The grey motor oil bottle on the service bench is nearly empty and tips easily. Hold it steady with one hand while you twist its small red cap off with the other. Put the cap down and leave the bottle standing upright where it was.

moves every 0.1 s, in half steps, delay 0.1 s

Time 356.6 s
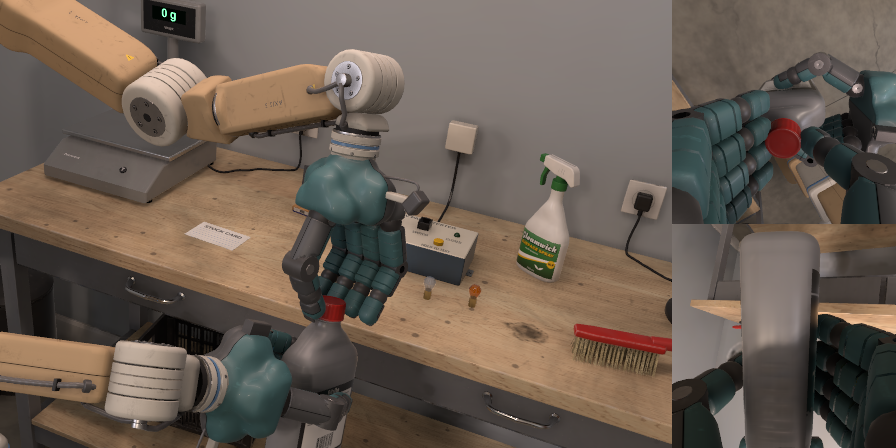C527 R505655437566546559429515568051t500461680i543537683m514537683r486537683l457537683e378622412 L508626445495597476437479426028t500529680i543476683m514476683r486475683l457476683e443586505

L493494501507398529500
L493494501507398529500
L493494501506398531500
L492494502506398531500
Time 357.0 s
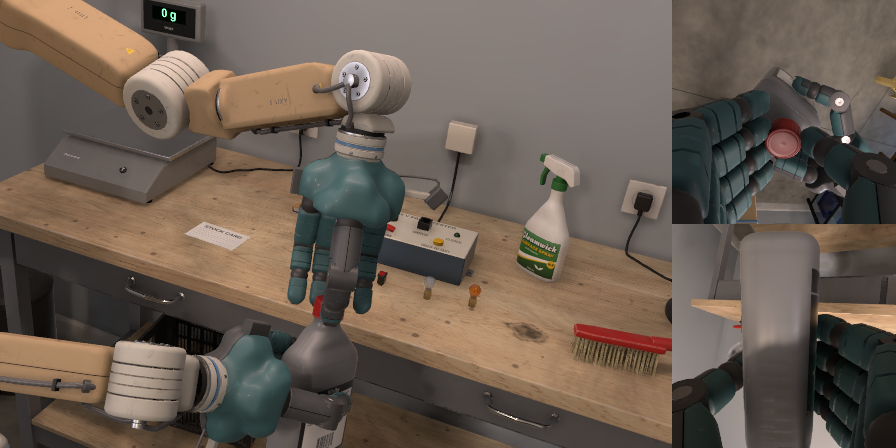C527 R505655437566546559429515568051t500461680i543537683m514537683r486537683l457537683e378622412 L508626445492597477513478403028t500529680i543476683m514476683r486476683l457476683e443583504

L492494502507400529500
L492494502507400529500
L495494502507398529500
L495494502507400529500
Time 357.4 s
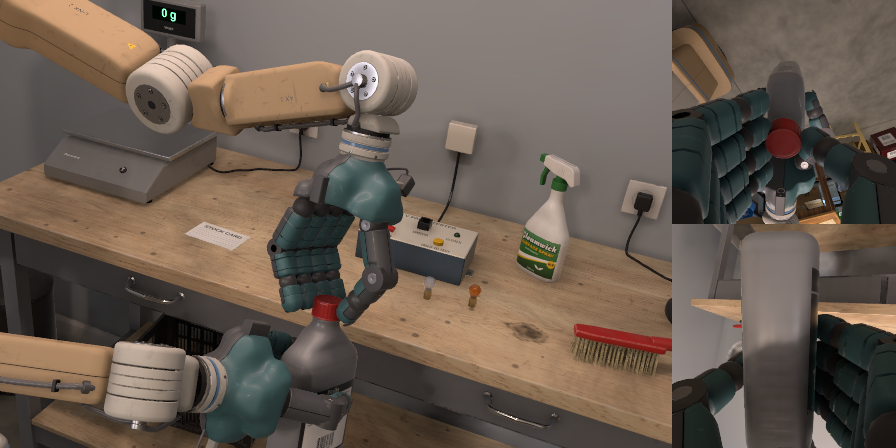C527 R505655437566546559429515568051t500461680i543537683m514537683r486537683l457537683e378622412 L508626445489596475581494441028t500529680i543476683m514476683r486476683l457476683e444581504

L492492502506398531500
L492494502507398529500
L492494502507400529500
L493494501507400529500
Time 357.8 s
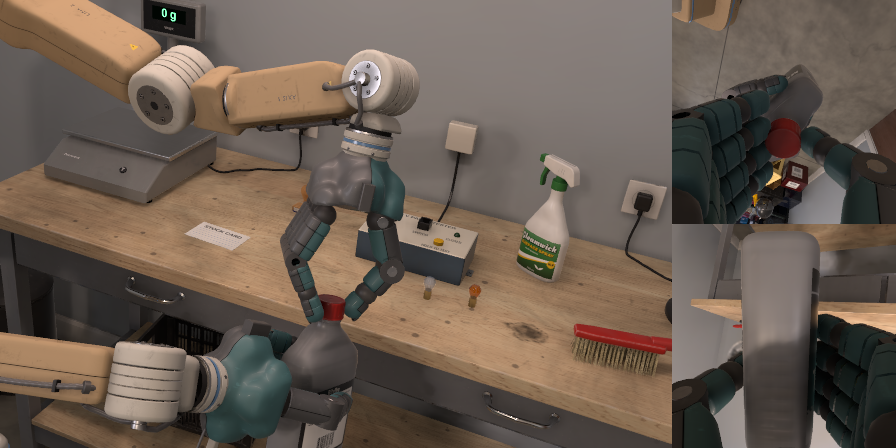C527 R505655437566546559429515569051t500461680i543537683m514537683r486537683l457537683e378622412 L508626445489595472597516515028t500529680i543476683m514476683r486475683l457476683e445582505

L493494501509398530500
L493494501509398530500
L493494501507400529500
L493494501507400529500
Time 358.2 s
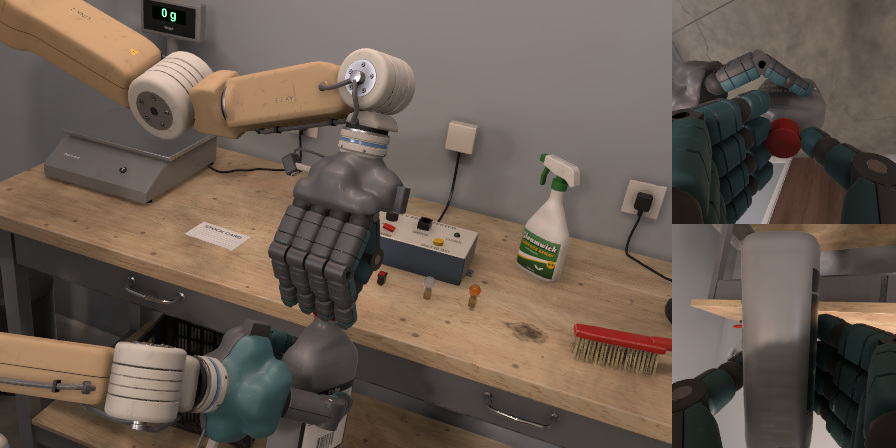C527 R505655437566546559429514569051t500461680i543537683m514537683r486537683l457537683e378622412 L508626445490595470552531579028t500529680i543476683m514476683r486475683l457476683e444584507

L495494502507398529500
L495488502507398529500
L494484503507402529500
L494482506505416525500
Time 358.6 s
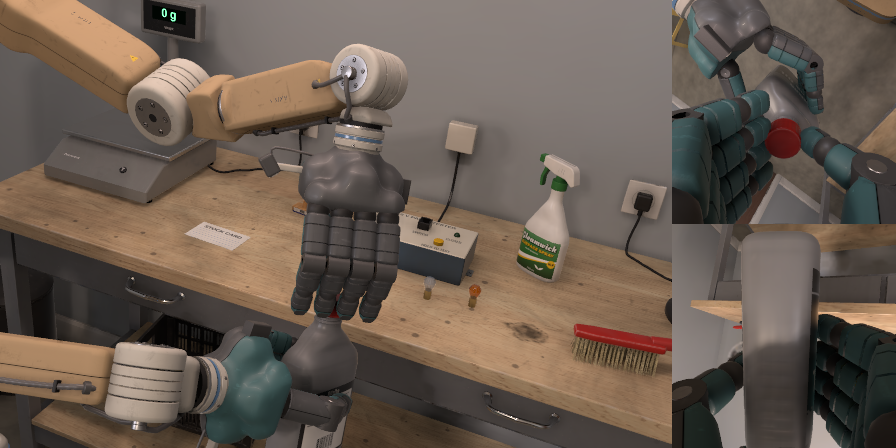C527 R505655437566546559429514569051t500461680i543537683m514537683r486537683l457537683e378622412 L508624446494595469475529592028t500529680i543476683m514476683r486475683l457476683e443587508

L495484504504436518500
L496490503503466511500
hold
L493496501
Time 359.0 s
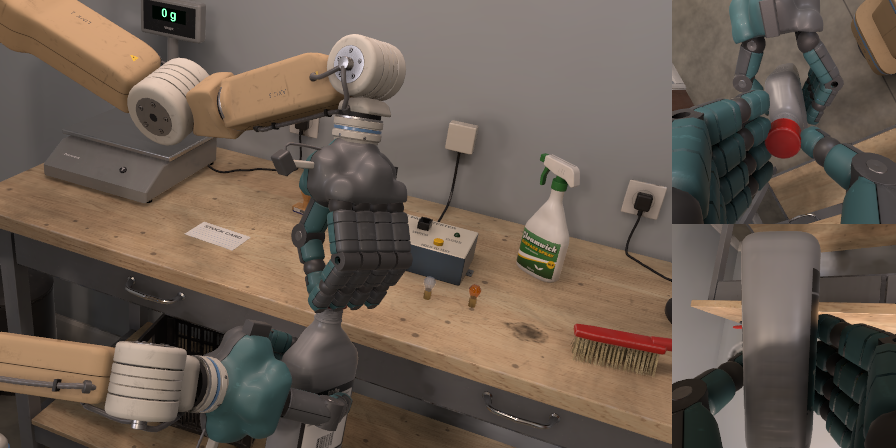C527 R505655437566546559429514569051t500461680i543537683m514537683r486537683l457537683e378622412 L509622446495595469438521575028t500529680i543476683m514476683r486475683l457476683e444587508

hold
hold
L495486504
L497476510
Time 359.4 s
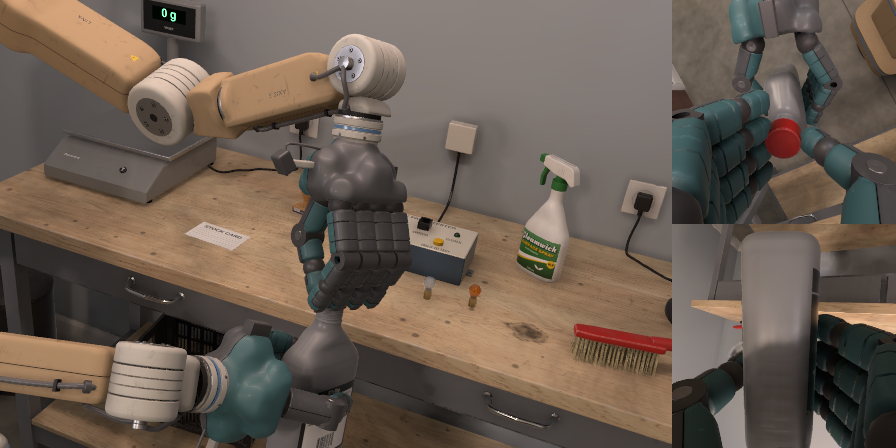C527 R505655437566546559429514569051t500461680i543537683m514537683r486537683l457537683e378622412 L508622447495595469438521576028t500529680i543476683m514476683r486475683l457476683e444587508

L501466528496500500500
L505464550491500500500
L508480579493498501500
L513504600497496501500
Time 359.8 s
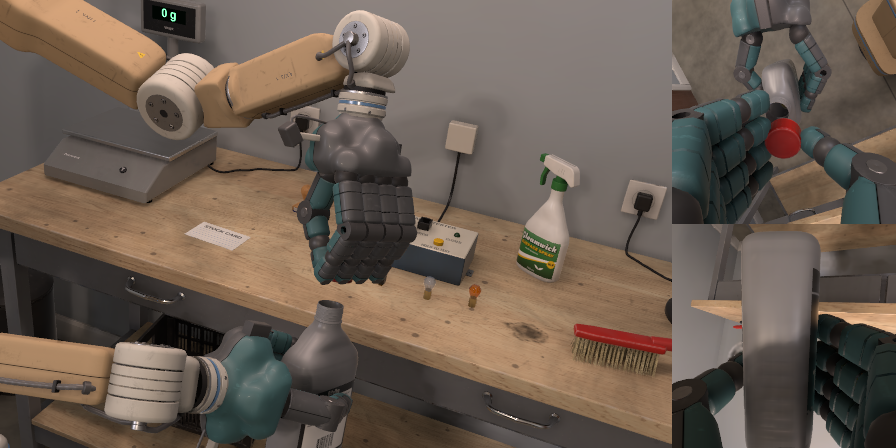C527 R505655436566546559429514569051t500461680i543537683m514537683r486537683l457537683e378622412 L510616454496594466438525575028t500529680i543476683m514476683r486475683l457476683e446587514

R496494503 L512528606501494503500
L508546604505490503500
L504558599510488503500
L500560595510490503500
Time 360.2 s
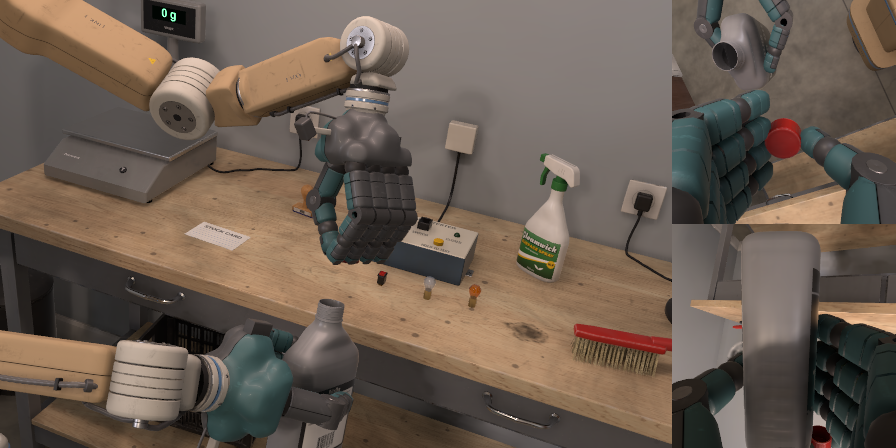C527 R506655437566546559429514569051t500461680i543537683m514537683r486537683l457537683e378622412 L514624478497594467433522571028t500529680i543476683m514476683r486475683l457476683e446593531

L498560594511490501500
L497562596512490502500
L496562597512490502500
L495562599510490503500
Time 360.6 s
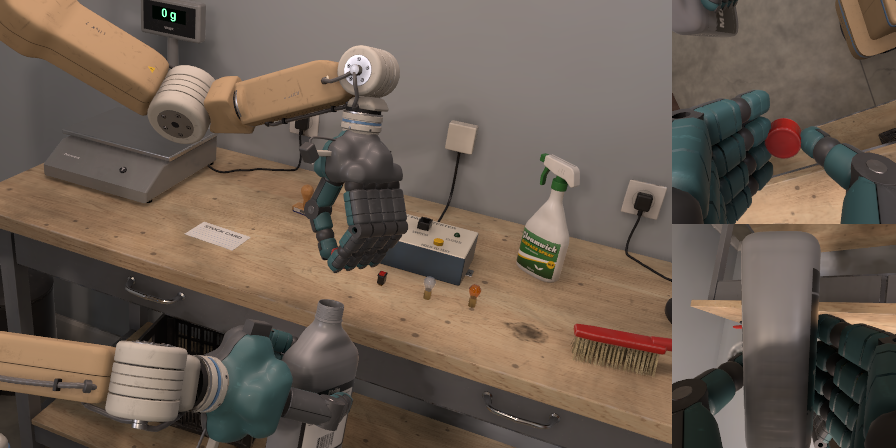C527 R505655437566546559429514569051t500461680i543537683m514537683r486537683l457537683e378622412 L514638500497597474428515567028t500529680i543476683m514476683r486475683l457476683e442600544

L493558598509490500500
L491560599509490500500
R494494499 L490558596509490500500
L489560598510488498500
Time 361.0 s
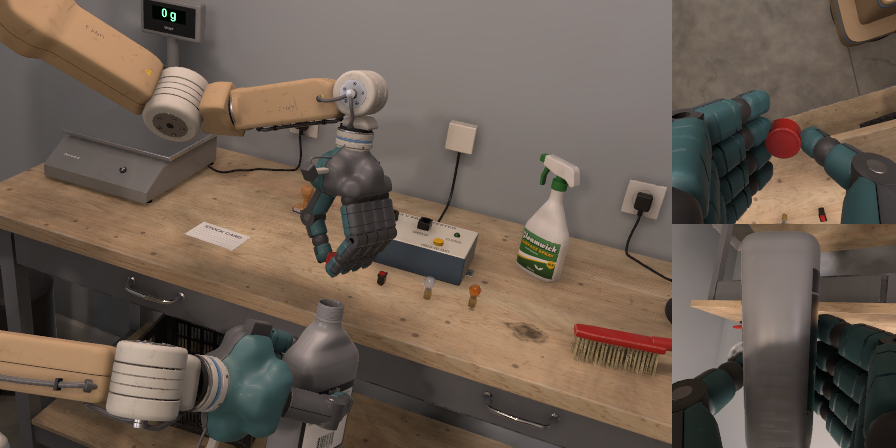C527 R505655437566546559429514569051t500461680i543537683m514537683r486537683l457537683e378622412 L513653522497598480423510562028t500529680i543476683m514476683r486475683l457476683e436605556

L487558597510488498500
L485558596510490498500
L487558597511490497500
L486560599511488497500
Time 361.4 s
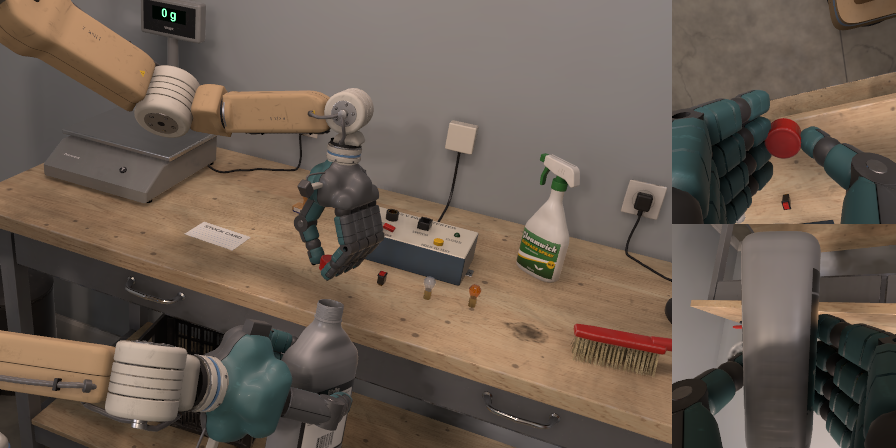C527 R505655437566546559429514569051t500461680i543537683m514537683r486537683l457537683e378622412 L511667544499599487418507556028t500529680i543476683m514476683r486475683l457476683e430608568

L484558598511488497500
L483556595512488495500
L485554585510488494500
L486554574509490496500
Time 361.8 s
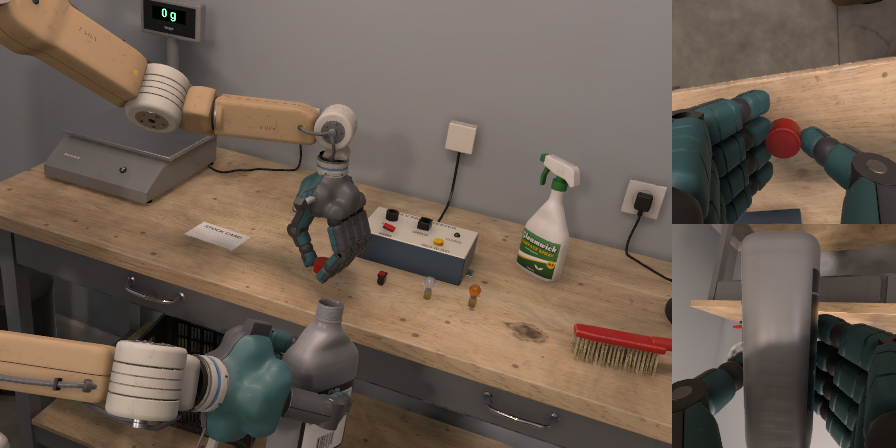C527 R505655437566546559429514569051t500461680i543537683m514537683r486537683l457537683e378622412 L509681566502600495413504549028t500529680i543476683m514476683r486475683l457476683e424610576

L489552546506494497500
L493548517
L496534500
L497516496
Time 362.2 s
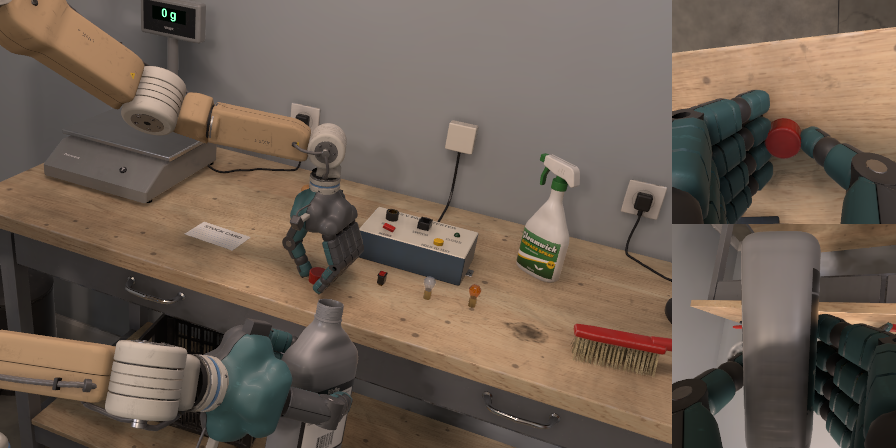C527 R505655437566546559429514569051t500461680i543537683m514537683r486537683l457537683e378622412 L508694576503600498411504546028t500529680i543476683m514476683r486475683l457476683e422611577

hold
L495498497
hold
Ri500489497m500489497l500490498
